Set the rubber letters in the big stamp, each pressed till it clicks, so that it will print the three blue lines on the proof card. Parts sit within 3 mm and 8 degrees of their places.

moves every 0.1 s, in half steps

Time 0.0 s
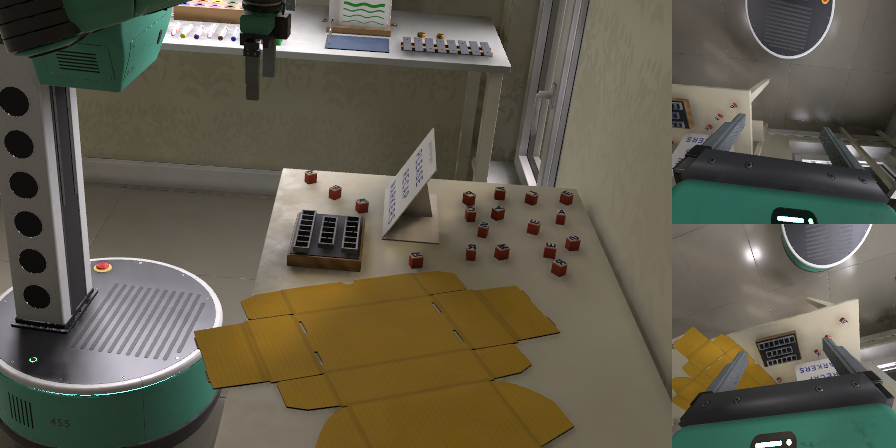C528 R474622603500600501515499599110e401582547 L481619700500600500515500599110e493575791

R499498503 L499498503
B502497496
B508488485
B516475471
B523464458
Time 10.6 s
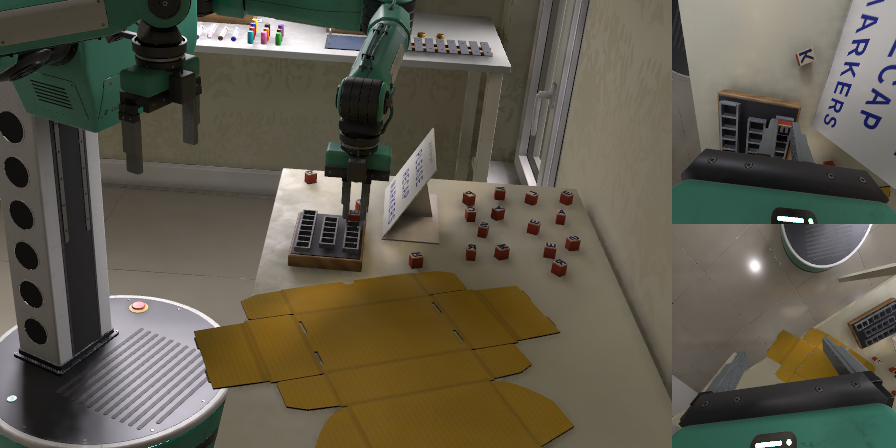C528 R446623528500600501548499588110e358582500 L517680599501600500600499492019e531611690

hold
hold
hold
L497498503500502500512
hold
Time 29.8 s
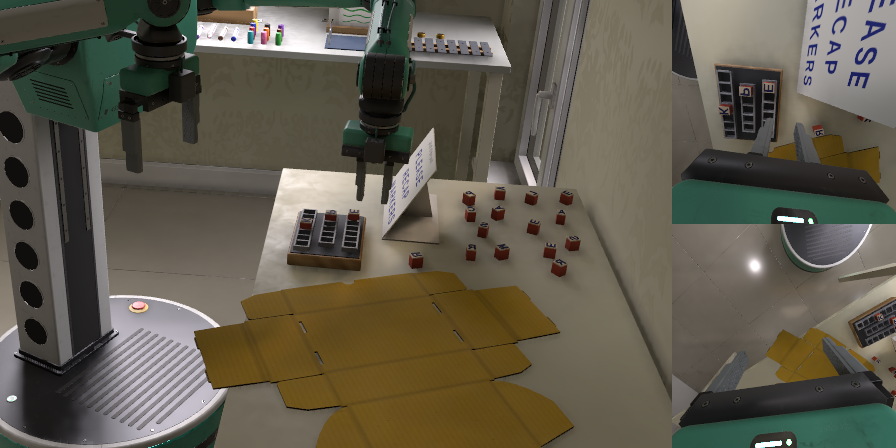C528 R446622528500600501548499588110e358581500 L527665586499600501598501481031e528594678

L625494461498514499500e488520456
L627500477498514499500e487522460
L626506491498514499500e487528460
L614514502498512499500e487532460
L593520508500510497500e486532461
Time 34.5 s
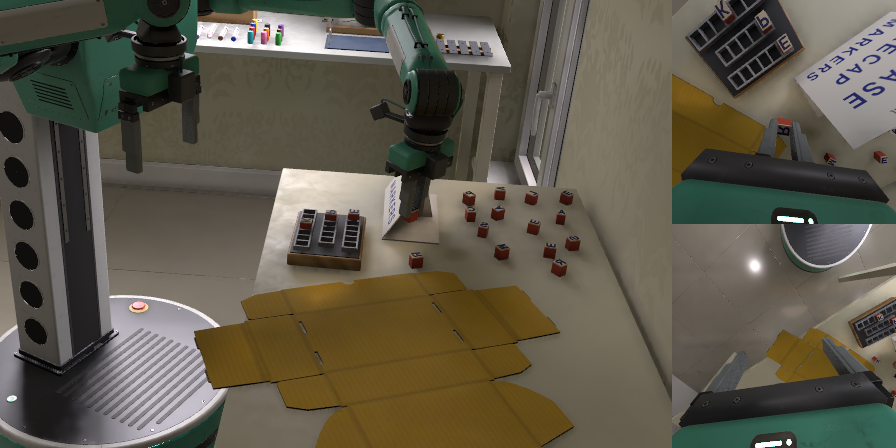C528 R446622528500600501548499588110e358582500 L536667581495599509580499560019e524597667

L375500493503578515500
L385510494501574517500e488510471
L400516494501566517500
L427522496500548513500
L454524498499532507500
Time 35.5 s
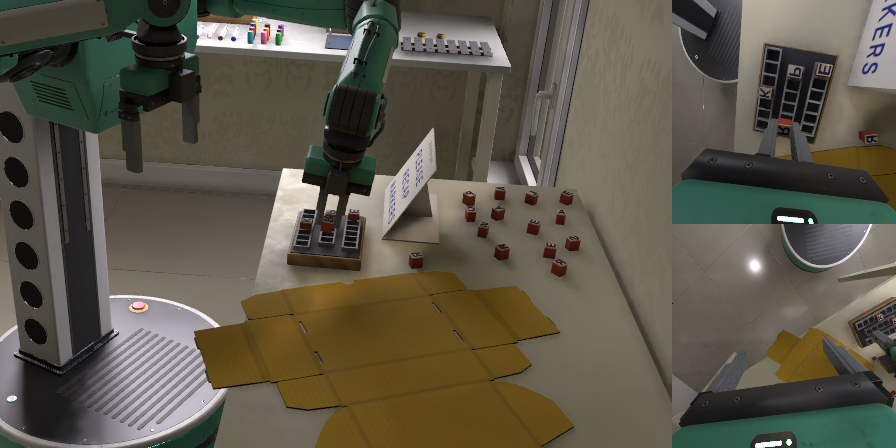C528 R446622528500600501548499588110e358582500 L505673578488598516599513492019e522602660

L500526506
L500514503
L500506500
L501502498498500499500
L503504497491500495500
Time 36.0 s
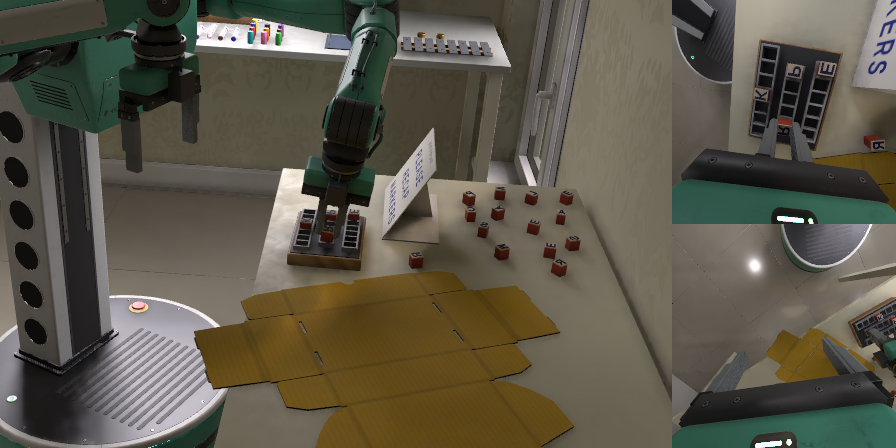C528 R446622528500600501548499588110e358582500 L506677578489598517599513492019e521605660

L504506498485500490500
L499506504480500486500e512488523
L496508507477500483500
L496518507485500490500
L498528506
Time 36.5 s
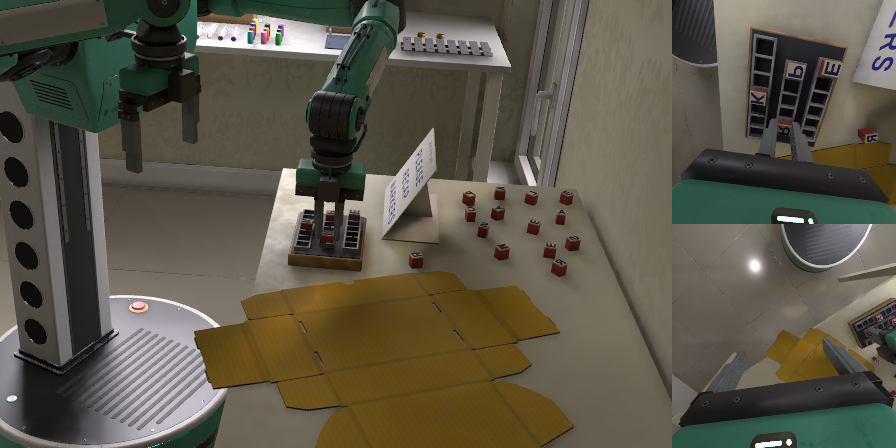C528 R446622528500600501548499588110e358582500 L506679578501600500600499491019e525602666

L498536506
L498536506
L498520506
L498504506
L498500506
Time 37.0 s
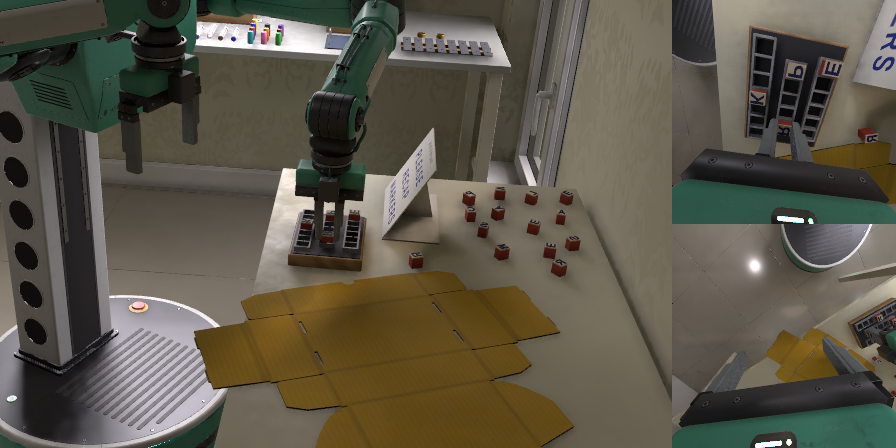C528 R446623528500600501548499588110e359582500 L506679578501600500600499491019e525603667

hold
hold
hold
L498500506502500501512
hold
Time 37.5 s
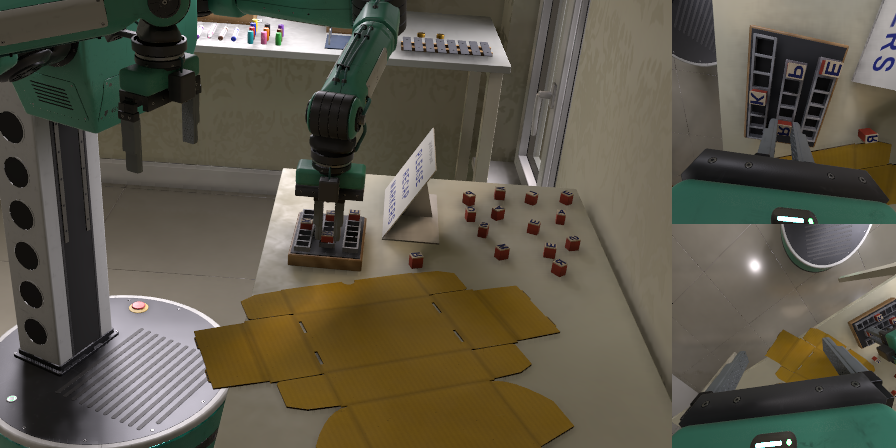C528 R446622528500600501548499588110e358582500 L506680578501600500600499491029e525603667

hold
hold
L499494502
L499474502
L500448503e498468499
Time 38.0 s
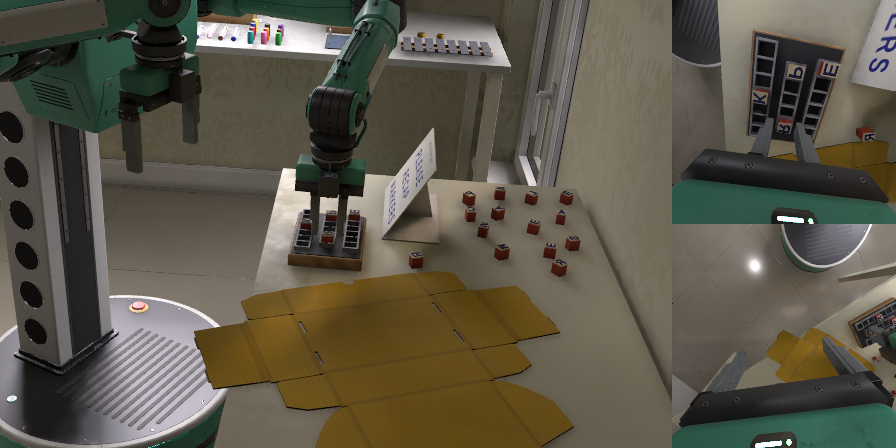C528 R446622528500600501548499588110e358582500 L506676579500600501600500491031e525602667

L508428509500502500500
L519414518500504500500
L544408538500506500500
L568412555500508500500e517458564
L586426568500508500500e517466575
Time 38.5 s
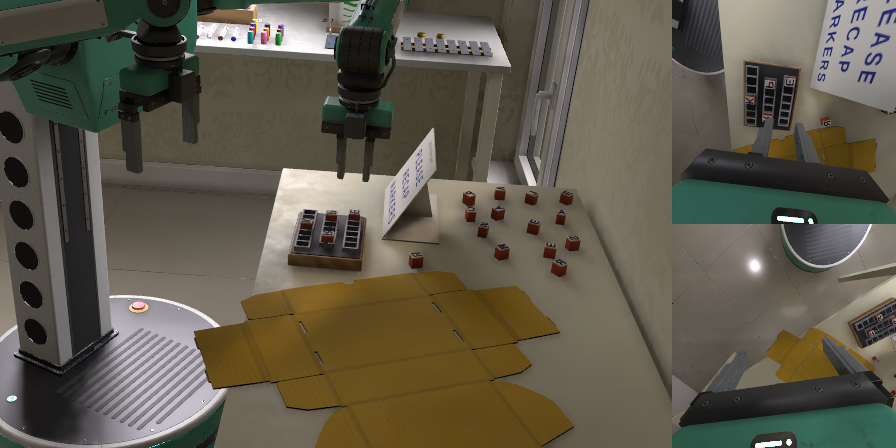C528 R446622528500600501548499588110e358581500 L518653588500600501599500486031e527590678

L594444577500508500500e516480580
L600460580500508500500e514490580
L605468584500508500500e510494574
L606482585500508500500e508502567
L606490585501508498500e505508565
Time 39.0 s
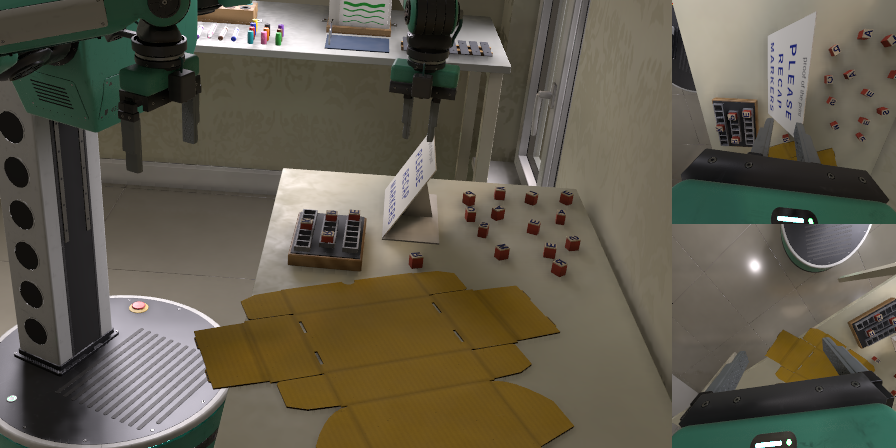C528 R446622528500600501548499588110e358582500 L546644610500600501598500478031e531586700

L606500585501508498500e503512558
L605510584500508500500e503516549
L605520584500508500500e502520541
L605532584501508498500e503526531
L597546577500508497500e502532525
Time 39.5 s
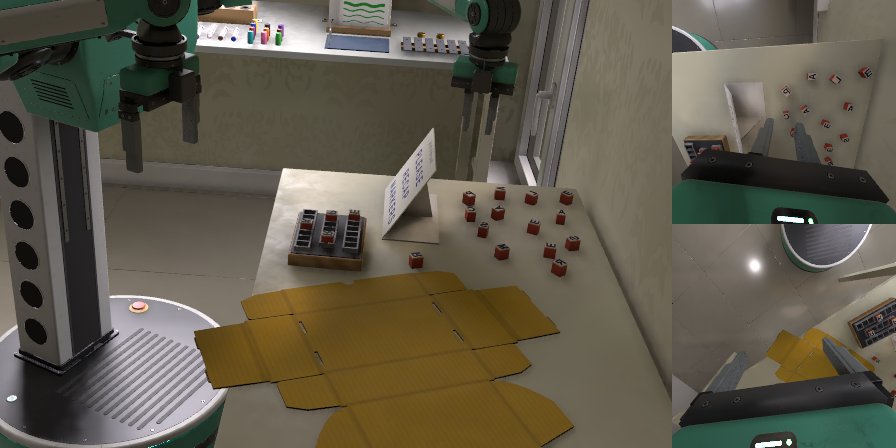C528 R446622528500600501548499588110e358582500 L575650633500600501596501471031e532591714

L589560571498508499500e503536515
L570572557500506500500
L550574540501504498500
L526564522
L511548509500502497500
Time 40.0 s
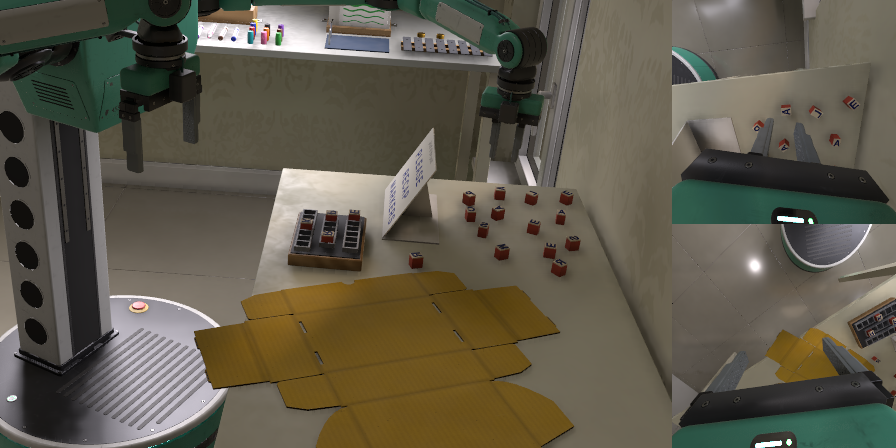C528 R446622528500600501548499588110e358582500 L590669645500600501594501466031e532601717

L502526504
hold
hold
hold
L497498500500456500500e502494488
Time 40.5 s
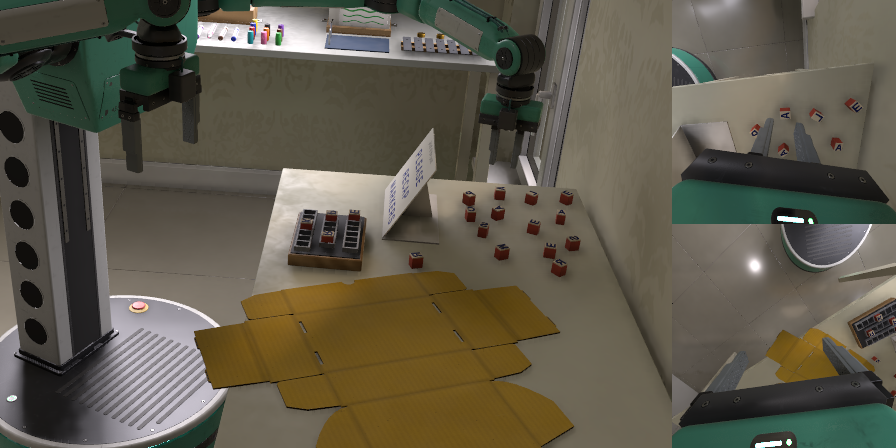C528 R446622528500600501548499588110e358582500 L590671645500600501596500470031e532603717

L497498500500412500500
L500496500500398500500
L500498500498398499500e502502491
L499500502498398499500
L499500502500398500500e501496490
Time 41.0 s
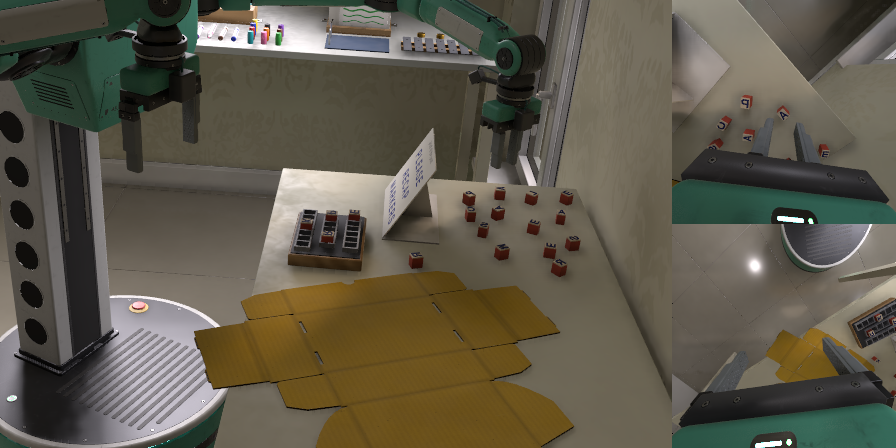C528 R446622528500600501548499588110e358582500 L590671645500600501578499562031e532602716

L499500502500398500500
L498500499500398500500
L498502499500396500500e499500492
L500502500498398499500
L499504502498398499500
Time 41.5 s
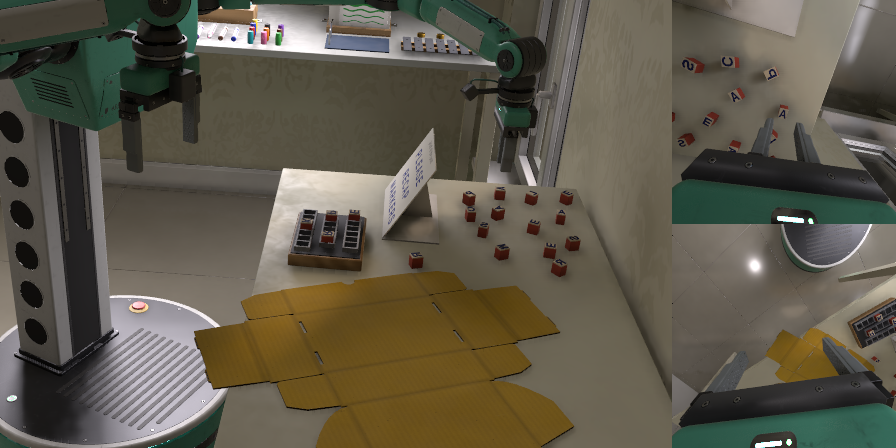C528 R446622528500600501548499588110e358581500 L591672644500600501492499600031e532601715

L499506502500398500500e501502490
L500506500500396500500
L498508499500398500500e499502492
L497512500500398500500e499502492
L499514502500400500500e499504492
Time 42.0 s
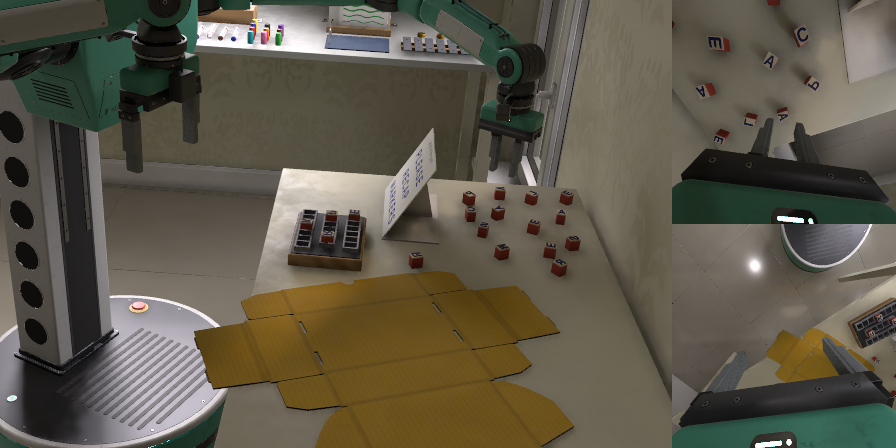C528 R446622528500600501548499588110e358581500 L591675644500600501412499548031e532601714

L500520500500414500500e502508486
L500522500501434498500
L499514502501464498500
L497504503
hold
